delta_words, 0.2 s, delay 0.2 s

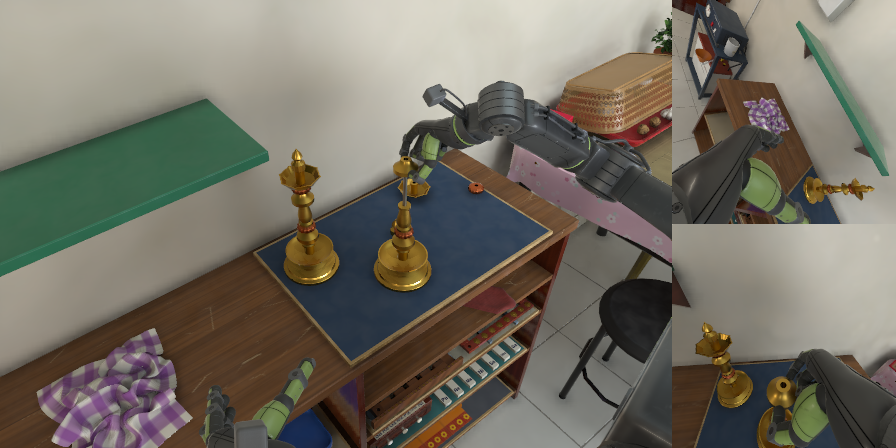R 93 565 774, -51 85 -12, -18 3 98, 25, tips 18 20 107, 16 74 108, 7 45 63, -10 43 56, -22 42 51. L -116 509 313, 6 24 97, 91 -41 4, 96, tips 15 12 123, 21 -106 124, 4 -106 125, -13 -107 122, -28 -104 102. Base. Camera 841, -4 66 75, 100 6 0

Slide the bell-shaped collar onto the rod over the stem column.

R down 56 away 1 tipaway 0 close 15t501518494i503483493m500500500r499500500l500500500 L right 0 tipaway 0 B500500500
